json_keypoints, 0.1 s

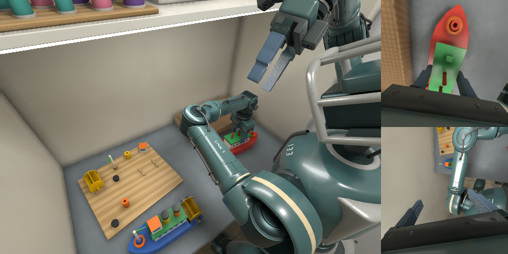R 196 159 544, -5 54 -84, 24 -81 -54, 110. L 393 -96 83, 0 0 -100, -99 11 0, 58. Base. Camera 18 450 710, 60 -42 -68, -56 -83 2
{"right": {"points": [202.1, 94.3, 644.3, 180.6, 211.8, 578.3, 212.1, 106.6, 508.8]}, "left": {"points": [393.3, -96.7, 203.1, 354.6, -92.1, 83.2, 431.7, -100.4, 83.0]}, "base": [0.0, 0.0, 0.000]}

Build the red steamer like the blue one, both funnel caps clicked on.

{"right": {"points": [202.0, 94.4, 644.1, 180.5, 211.8, 578.1, 212.0, 106.6, 508.5]}, "left": {"points": [393.2, -96.6, 196.1, 358.0, -92.5, 76.1, 428.3, -100.0, 76.1]}}
